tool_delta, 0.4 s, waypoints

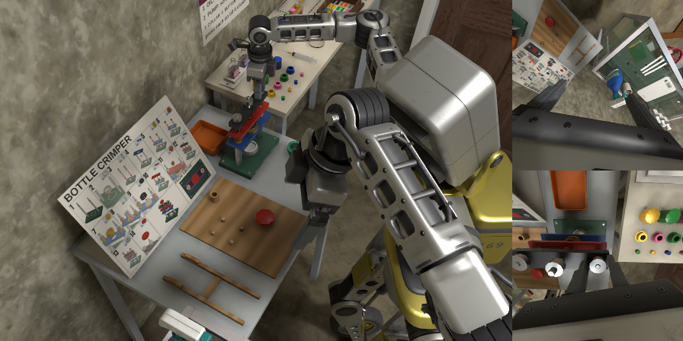R 8 949 1079, 0 100 0, 26 0 96, 34. L 59 603 415, -29 96 0, 3 1 -100, 110. Base. Camera 1953, 0 78 63, 100 0 0

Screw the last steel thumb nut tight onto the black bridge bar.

R500500500500500500477 L500500500 B500500500
